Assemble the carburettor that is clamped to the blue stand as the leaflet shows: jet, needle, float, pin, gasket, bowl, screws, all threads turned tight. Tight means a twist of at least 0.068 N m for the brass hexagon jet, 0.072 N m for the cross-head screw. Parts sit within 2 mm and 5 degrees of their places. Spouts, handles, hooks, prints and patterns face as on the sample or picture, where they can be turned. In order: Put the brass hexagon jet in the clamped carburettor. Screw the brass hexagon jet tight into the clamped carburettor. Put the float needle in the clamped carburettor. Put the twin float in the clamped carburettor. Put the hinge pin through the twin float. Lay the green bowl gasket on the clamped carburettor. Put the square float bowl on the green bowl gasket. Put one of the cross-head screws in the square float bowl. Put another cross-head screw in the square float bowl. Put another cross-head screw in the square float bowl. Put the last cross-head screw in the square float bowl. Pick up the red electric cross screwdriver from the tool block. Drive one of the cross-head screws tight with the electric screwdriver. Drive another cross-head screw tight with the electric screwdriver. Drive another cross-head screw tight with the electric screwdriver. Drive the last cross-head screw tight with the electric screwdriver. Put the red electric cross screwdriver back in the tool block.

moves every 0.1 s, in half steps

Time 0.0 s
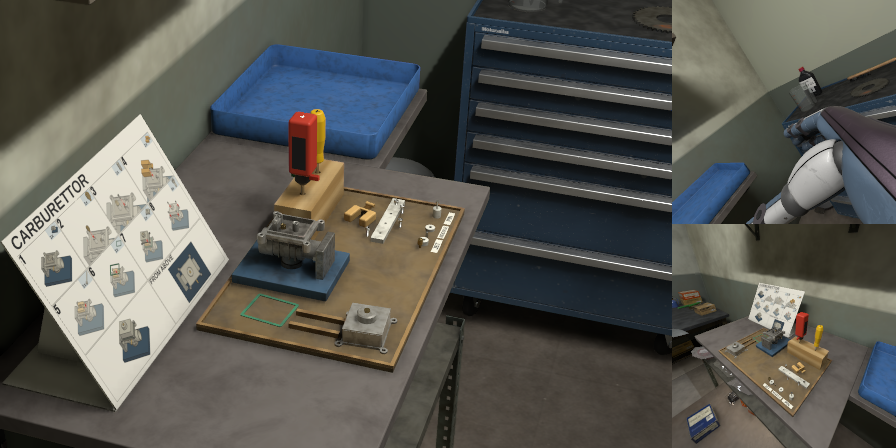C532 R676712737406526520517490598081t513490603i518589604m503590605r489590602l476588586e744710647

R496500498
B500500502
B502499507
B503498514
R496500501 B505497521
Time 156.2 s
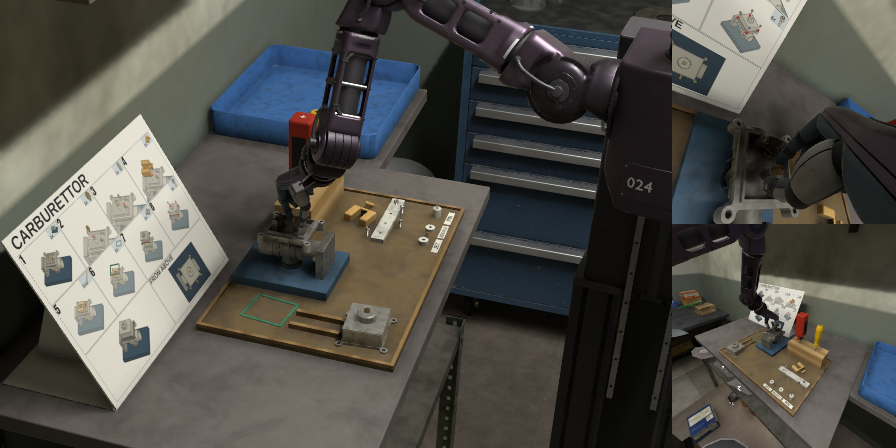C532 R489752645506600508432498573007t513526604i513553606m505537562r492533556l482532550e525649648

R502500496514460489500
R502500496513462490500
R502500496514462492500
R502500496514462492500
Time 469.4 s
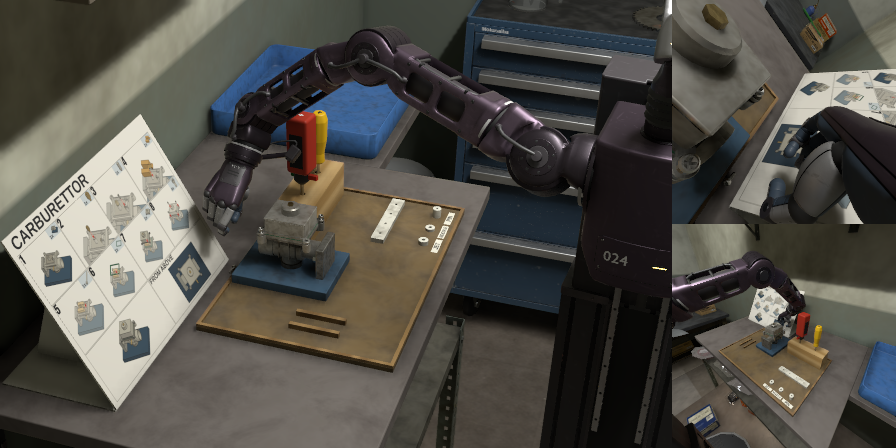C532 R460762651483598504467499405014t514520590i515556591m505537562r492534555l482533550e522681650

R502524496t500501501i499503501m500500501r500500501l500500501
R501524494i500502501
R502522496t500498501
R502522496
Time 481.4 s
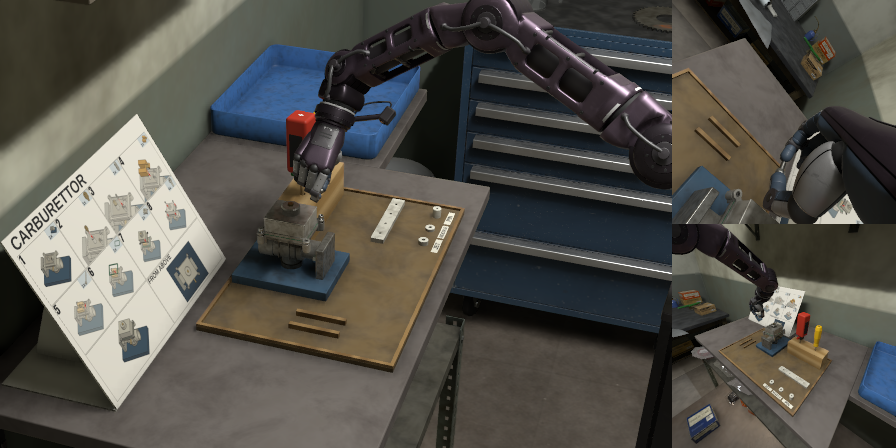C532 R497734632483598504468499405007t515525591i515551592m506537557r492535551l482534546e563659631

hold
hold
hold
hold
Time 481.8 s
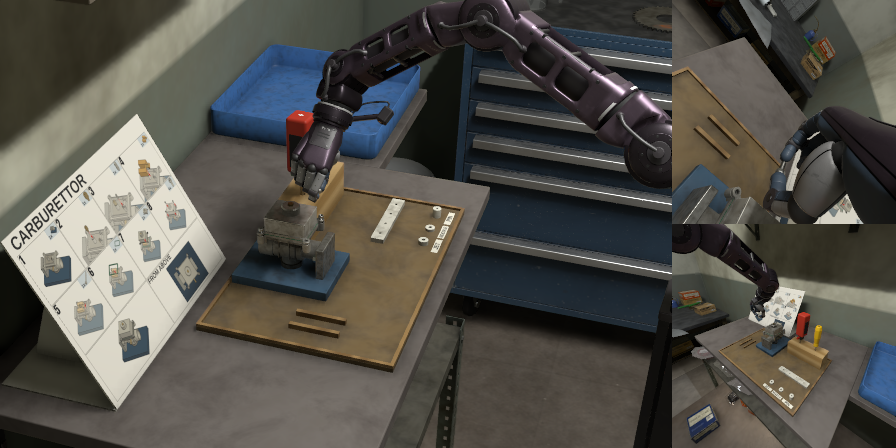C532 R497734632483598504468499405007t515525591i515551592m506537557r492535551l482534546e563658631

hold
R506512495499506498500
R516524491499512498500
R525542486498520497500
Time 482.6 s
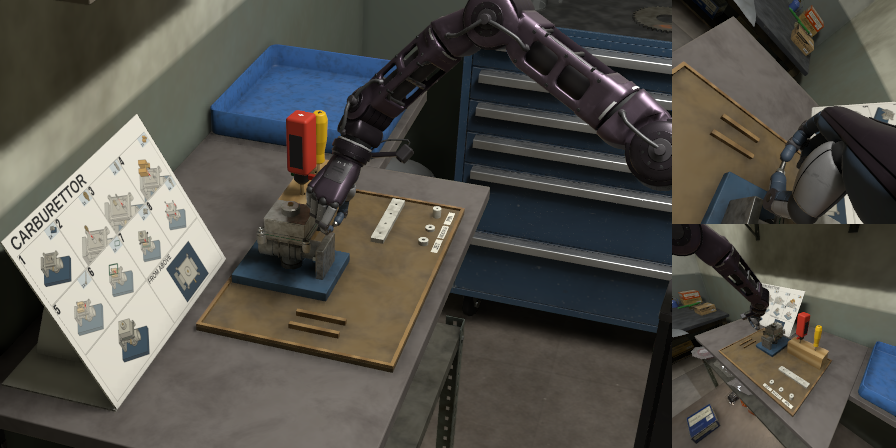C532 R504750629488599505447498415007t515525591i515551592m506537557r492535551l482534546e565660634

R544590479497538492500
R544588479496538495500
R540584480496536495500
R537574482498532494500i500496497
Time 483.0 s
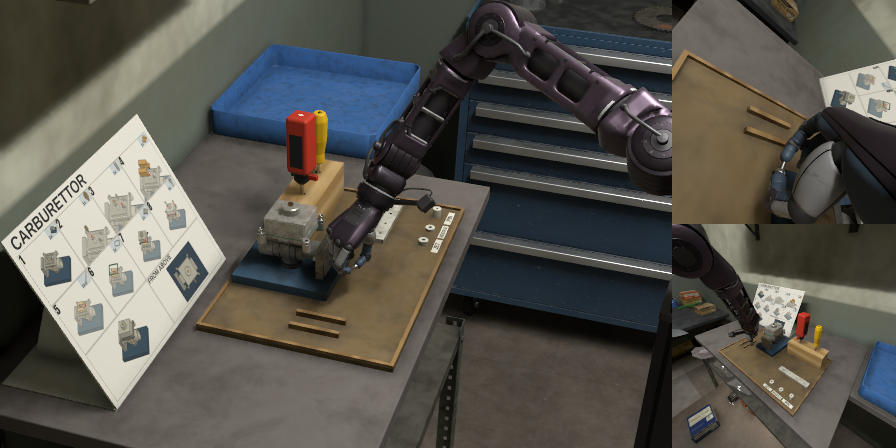C532 R513767625493600505427498432007t515525591i515551592m506537557r492535551l482534546e569669642

R529564486498526494500
R519550488i501495497m500500499r500500499
R508540491499506498500
R502522496
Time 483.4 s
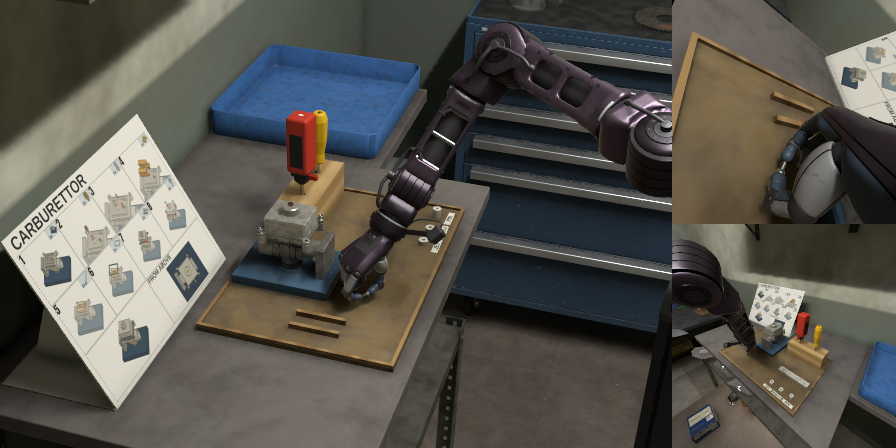C532 R517778623497600504419500441007t515525591i515551591m506537556r492535550l482534546e573681649

hold
hold
hold
R500500497
R500504497
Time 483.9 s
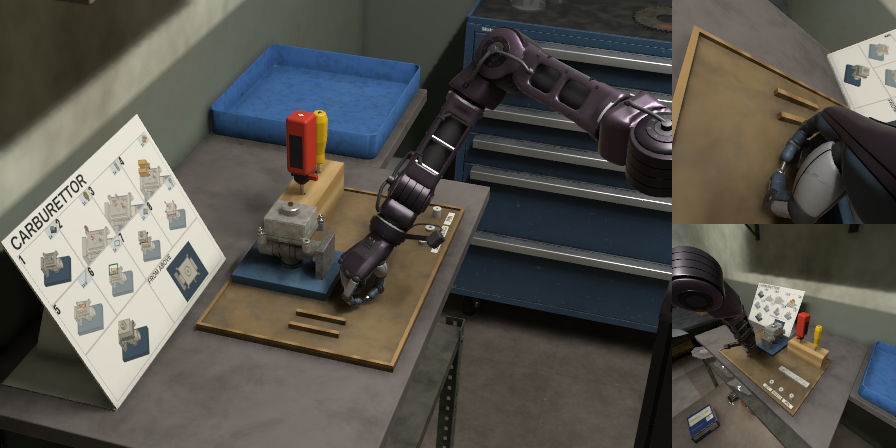C532 R517780623497600504419500441007t515525591i515551591m506537556r492535550l482534546e573682649

R500506497
R500506497
R500504497
R502504496
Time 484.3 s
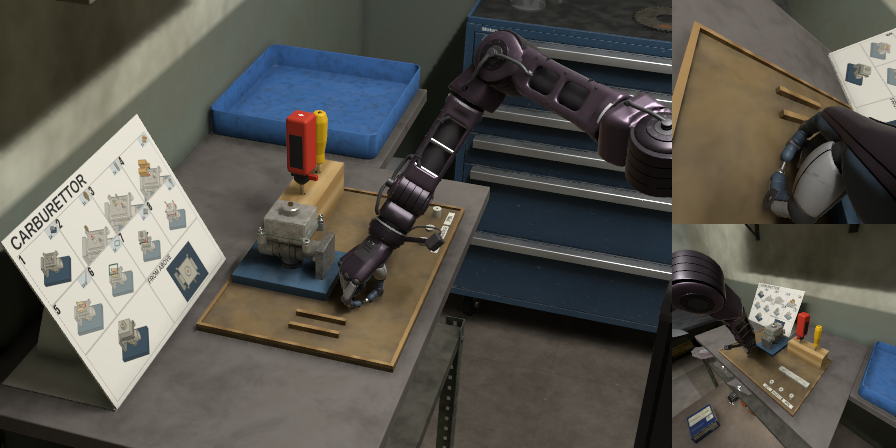C532 R517781623497600504419500441007t515525591i515551591m506537556r492535550l482534546e573683649

hold
hold
hold
Rt500501499i500498499
Rt500500499i500499500
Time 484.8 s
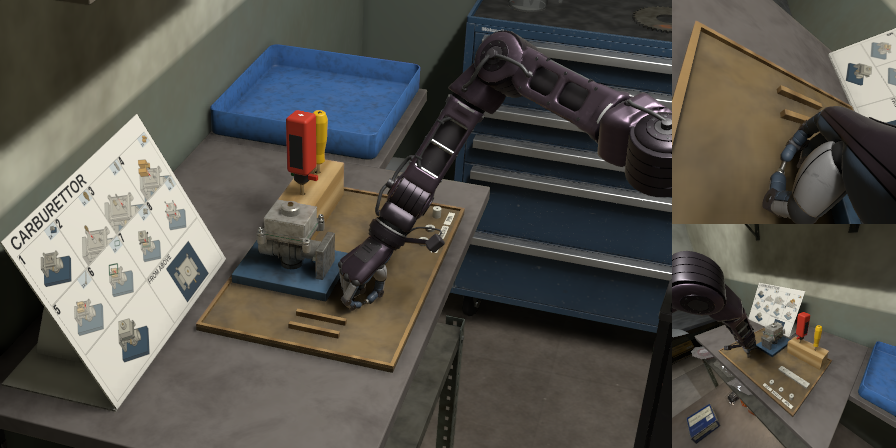C532 R517781623497600504419500441007t515525591i515551591m506537556r492535550l482534546e573684649

Rt500498500i500502500
Rt500495501i500504500
Rt499495501i499505500
Rt499498500i499505500m500500503r500500502l500500501
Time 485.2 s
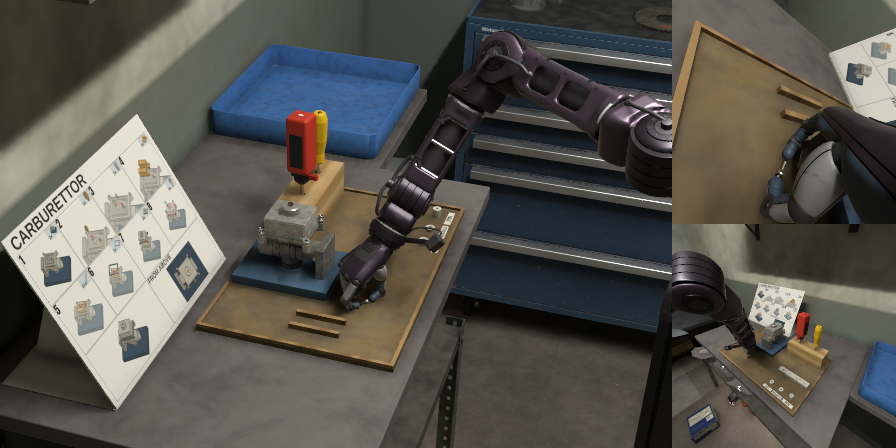C532 R517781623497600504419500441014t514520591i515555591m506537556r492535550l482534546e573684649

Ri499504500m500500504r500499504l500499502
Rm500500505
Rr500499503l500499502
Rm500500502
Rm500500501r500500502l500500501
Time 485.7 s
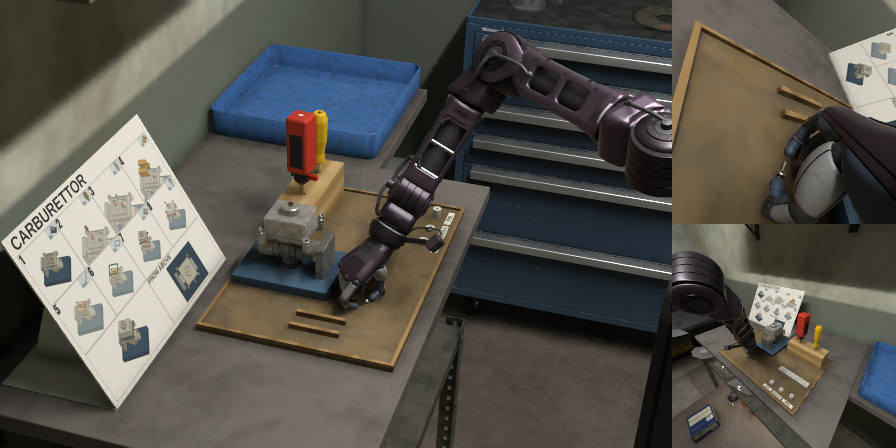C532 R517781623497600504419500441014t514520591i514558591m506537562r492534555l482532549e573684649

Rl500500501
Rm500500501
Rt501505500i501495500l500500501
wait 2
Ri500495500
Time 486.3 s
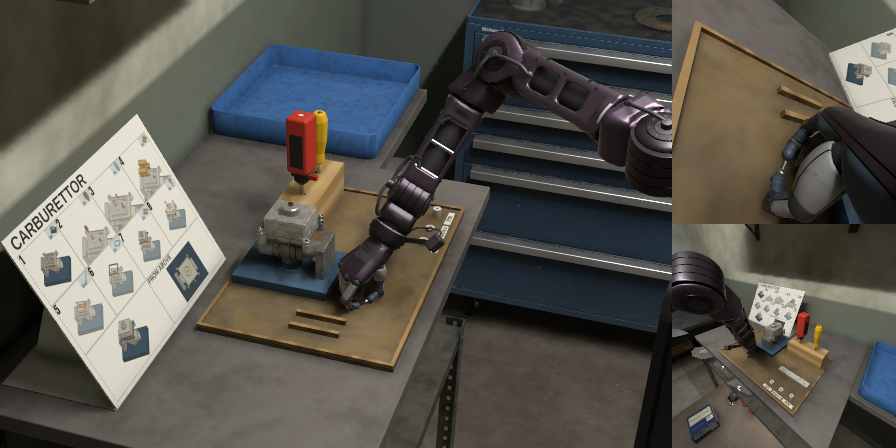C532 R517781623497600504419500441008t514525591i515554591m506537562r492534556l482532550e573684649

Rt500501500i500495500
Rt500502500i500495500
R502500499t500500499i500499499m500500499r500500499
Rt500502498i500498498m500500497r500500497l501501498
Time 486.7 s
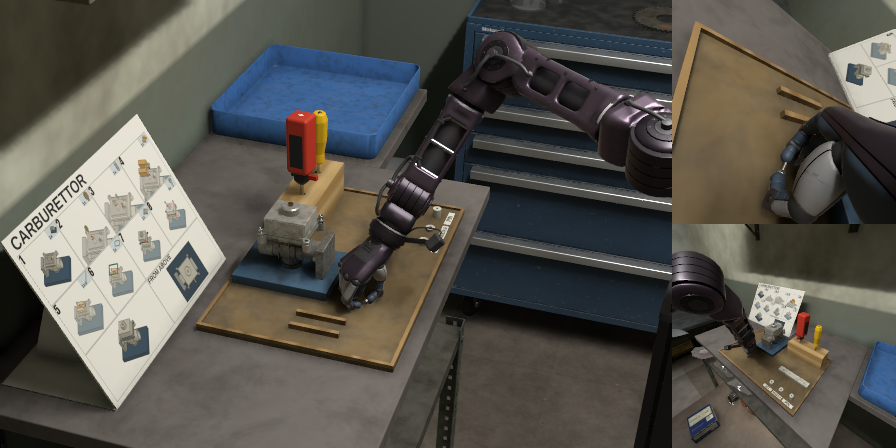C532 R517781623497600504419500441006t514525591i515551592m506537562r492534556l482532550e573683649

hold
Rt501504499i501496499m500500497
Rm500500497r500500498l500500498
Rr500500498
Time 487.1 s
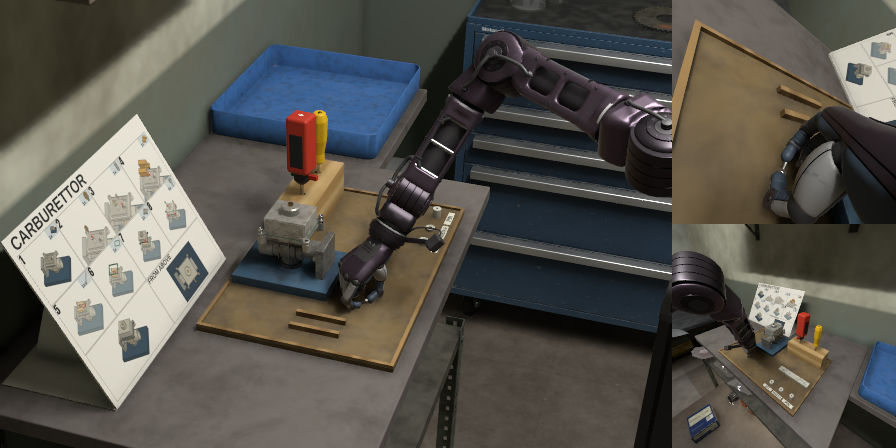C532 R517781623497600504419500441006t515525590i515551592m506537558r492534553l482533547e573683649

Rt500503499m500500498r500500498l500500498
hold
R500496497
R500492497i500496498m500500499r499501499l500501499
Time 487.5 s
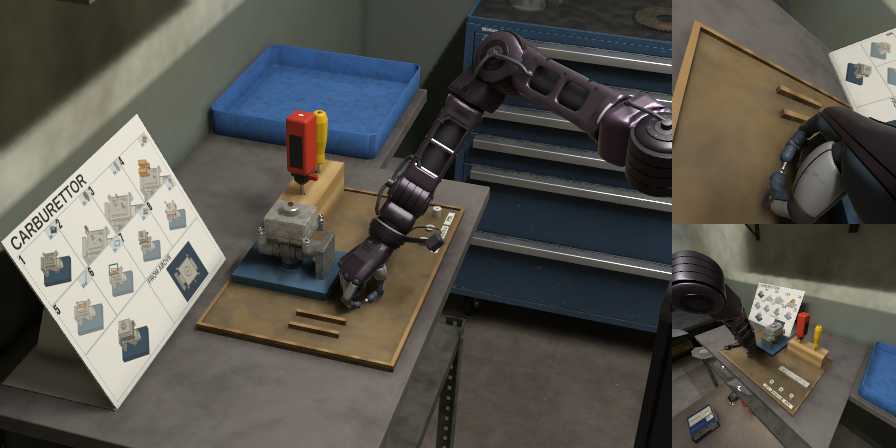C532 R517781623497600504419500441006t515525591i515551592m506537557r492534551l482533545e573683649

R500486497
R502484496
R502486499
hold
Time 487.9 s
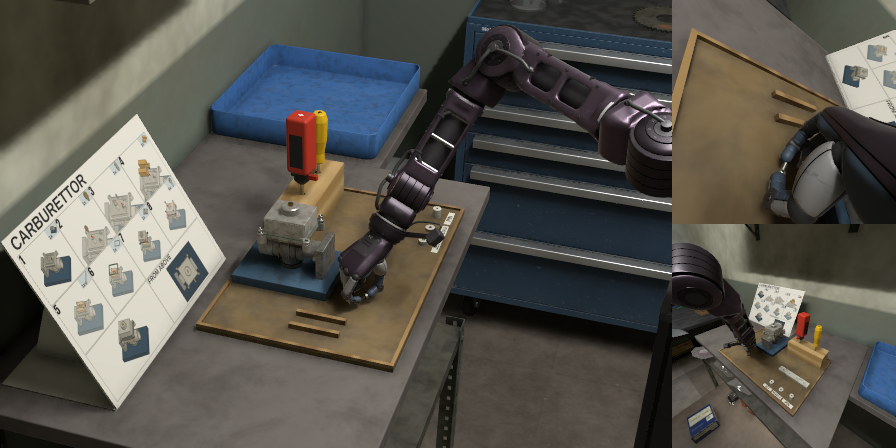C532 R517778623497600504419500441006t515525591i515551592m506537556r491535550l482534545e573681648

hold
R502500496
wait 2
R502498496503494500500
R502498493503486500500
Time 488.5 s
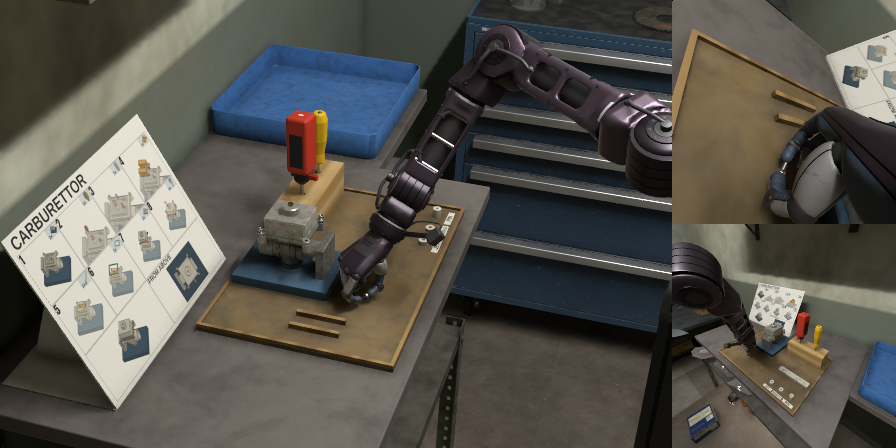C532 R517778623497600504420500440006t515525591i515551592m506537556r491535550l482534545e573680648

R503498488500476500500
R505500486500470500500
R506500485500464500500
R508500484500460500500
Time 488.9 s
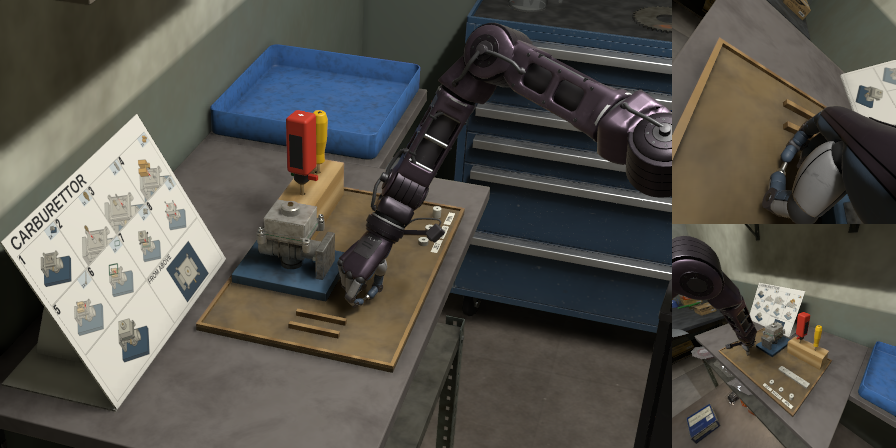C532 R517778621496600504432500426006t515525591i515551592m506537556r491535550l482534545e567677643

R508498481500456500500
R508498481500456500500
R507500482500456500500
R505500484500458500500
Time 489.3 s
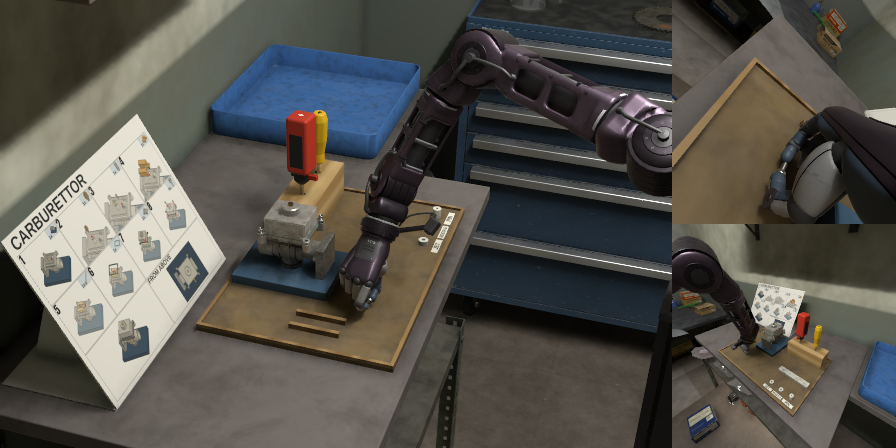C532 R519778618495600502456500410006t515525591i515551592m506537556r491535550l482534545e562677638

R507500482500458500500
R508498484500456500500
R507498482500456500500
R507498482502458499500
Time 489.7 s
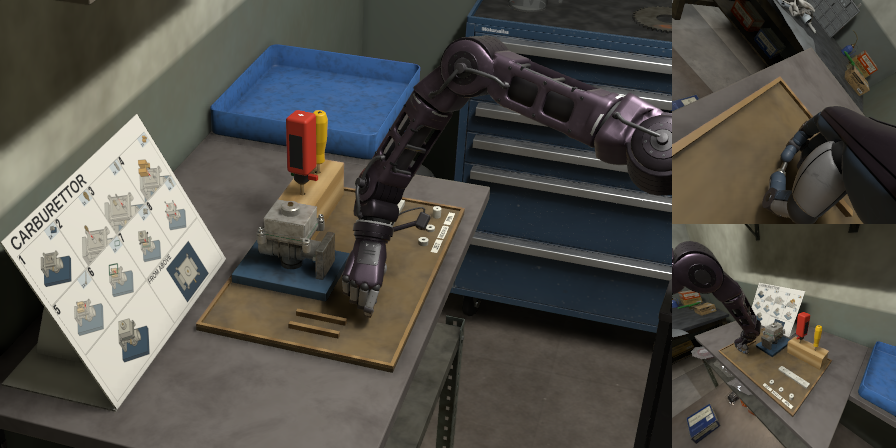C532 R520778615495600501484500401006t515525591i515551592m506537556r491535550l482534545e558678633

R507498482502458499500
R508498484500458500500
R507498482500456500500
R507498482500456500500
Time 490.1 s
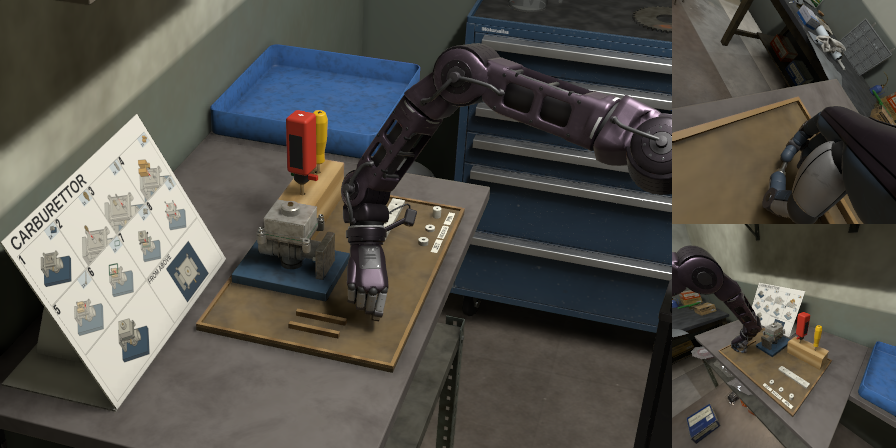C532 R521778613495600500509500400006t515525591i515551592m506537556r491535550l482534545e555680630

R507500482500458500500
R508500484500458500500
R505498484501460502500
R506498485501462502500
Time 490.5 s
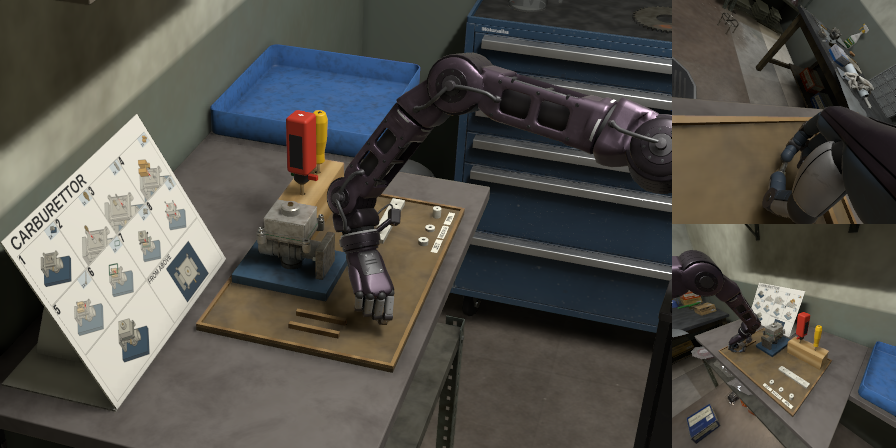C532 R522778610495600498541500409006t515525591i515551592m506537556r491535550l482534545e552682626

R506498485500468500500
R506500488500474500500
R502506493500484500500
R502510496500492500500
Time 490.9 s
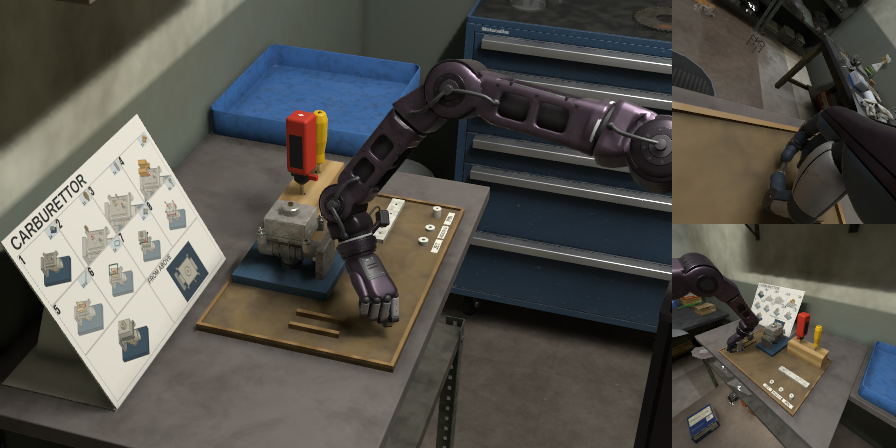C532 R522778608495600497556501417006t515525591i515551592m506537556r491535550l482534545e551684625

R503510498
hold
hold
hold
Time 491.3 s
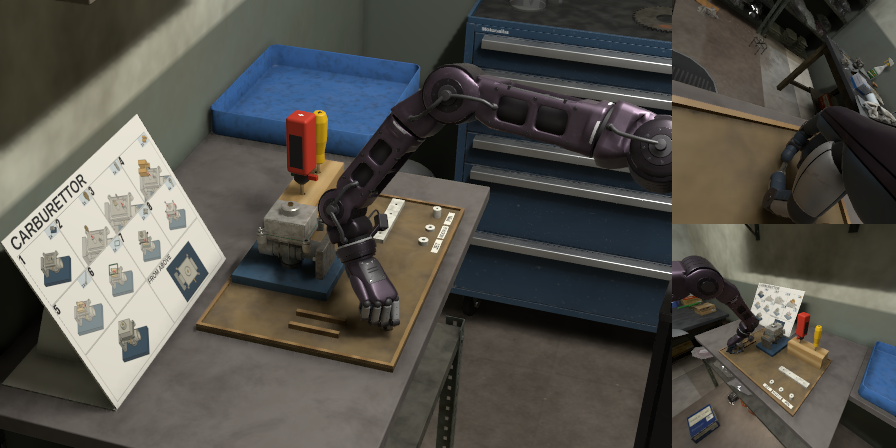C532 R522780607495600497557500418006t515525591i515551592m506537556r491535550l482534545e551685624

hold
R502502499
R502504499500498500500
R502506499t499503499i501495497
R500504497
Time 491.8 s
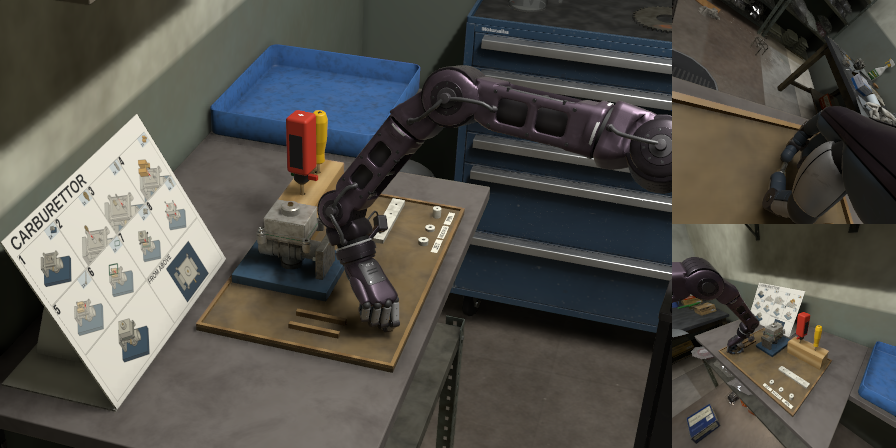C532 R522781608496600497558500418007t515525591i515551592m506537556r491535550l482534545e550685623

hold
R503502498
hold
hold
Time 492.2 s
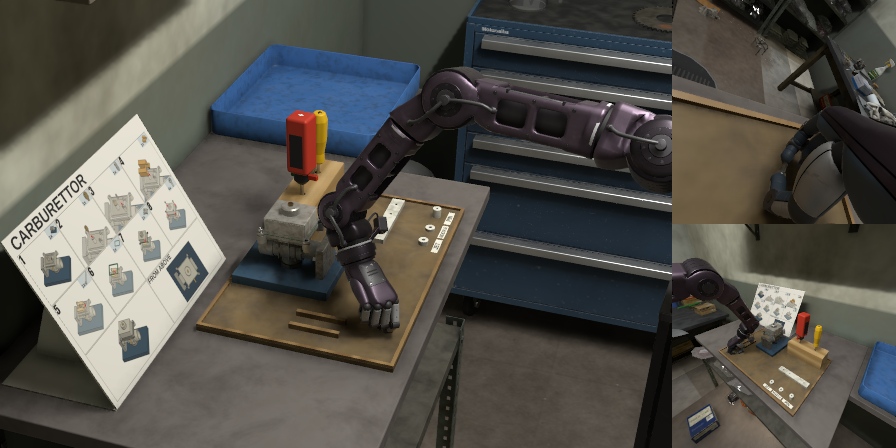C532 R522781608495600497558500419007t514524591i515551592m506537556r491535550l482534545e550686623

hold
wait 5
R500498497t500502499i501497498
Rt500501500i500499500
Rt500499500i500501500
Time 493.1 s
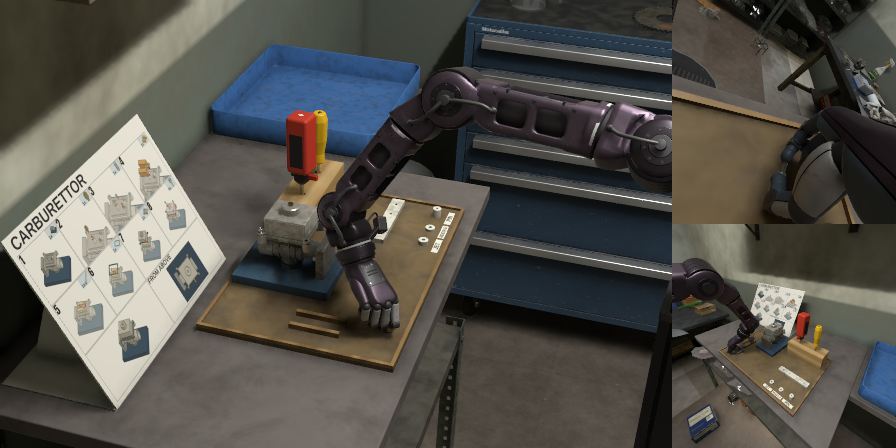C532 R522781608496600497558500419007t514524591i515551592m506537556r491535550l482534545e550686623

Rt499496500i499504500
Rt499494500i499507500
Rt500497500m500500503r500499502l500499502
R502500499m500500505r500499504
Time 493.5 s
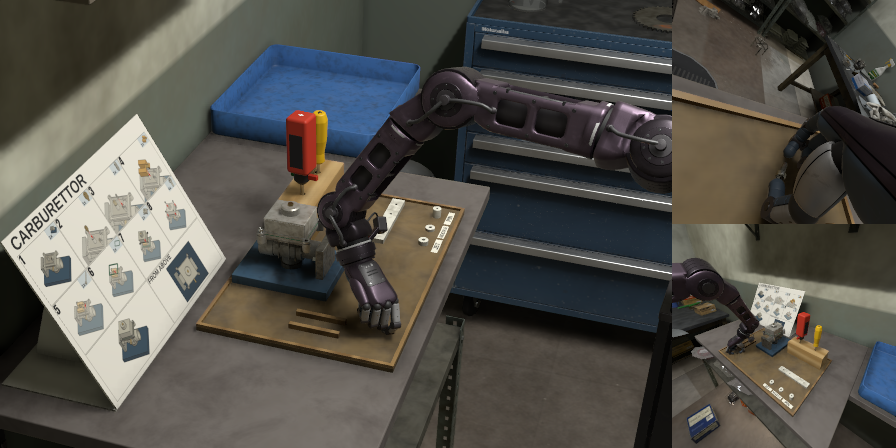C532 R522781607496600497558500419015t513519591i514556592m506537556r491535550l482534545e550686623

Ri500502500l500499503
Rm500500504r500500503l501499502
Rl501499502
Rr500500502l501500501
Rr500500501l500500501
Rl500500501
Rl500500501
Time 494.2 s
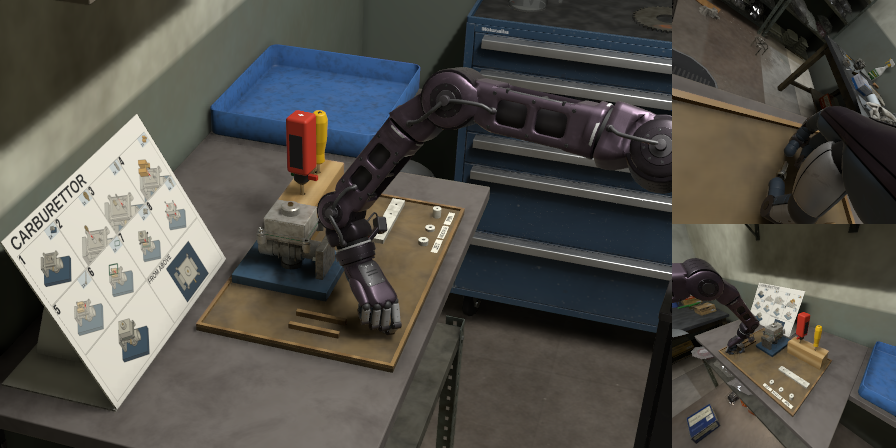C532 R522781608496600497558500419014t514520591i514558591m506537562r491534555l482532549e550686623

R503490498
R502476499i499501501
R502472499499506498500
R502480499499512496500
